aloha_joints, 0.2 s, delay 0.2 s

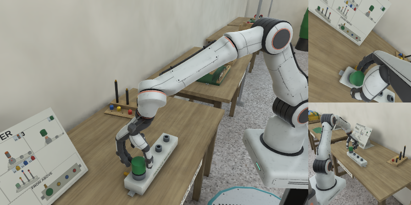R joints -18 29 89 -35 60 42, 666 179 109, -28 14 -95, 83 -46 -31, 71, tips 21 20 177, 34 112 178, 9 113 178, -14 57 93, -30 56 84. Torso joints 475. Base. Camera 586 794 697, 3 -88 -48, -100 -4 1
[-0.322, 0.500, 1.558, -0.603, 1.041, 0.727, 0.52, 0.021, 0.020, 0.177, 0.034, 0.112, 0.178, 0.009, 0.113, 0.178, -0.014, 0.057, 0.093, -0.030, 0.056, 0.084, 0.475, 0.000, 0.000, 0.000]

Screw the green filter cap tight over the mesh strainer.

[-0.264, 0.485, 1.581, -0.293, 0.860, -0.022, 0.52, 0.021, 0.019, 0.177, 0.034, 0.112, 0.178, 0.009, 0.113, 0.178, -0.014, 0.057, 0.093, -0.030, 0.056, 0.084, 0.475, 0.000, 0.000, 0.000]
